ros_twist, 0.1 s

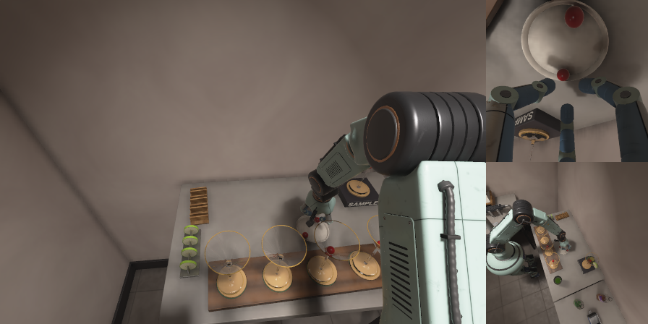R 516 -106 74, 22 -19 -96, 91 40 13, 33, tips 0 -25 147, 22 12 147, -21 12 147. Base. Camera 54 203 751, 75 -6 -66, -8 -100 0

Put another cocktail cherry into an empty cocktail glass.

twist: {linear: {x: 0.003, y: -0.009, z: -0.020}, angular: {x: 0.00, y: 0.06, z: 0.02}}
gripper: {position: 0.033}
thumb: {thumb_x: 0.000, thumb_y: 0.000, thumb_z: 0.000}
index: {index_x: 0.000, index_y: 0.000, index_z: 0.000}
middle: {middle_x: 0.000, middle_y: 0.000, middle_z: 0.000}
cmd_vel: {linear: {x: 0.000, y: 0.000}, angular: {z: 0.00}}
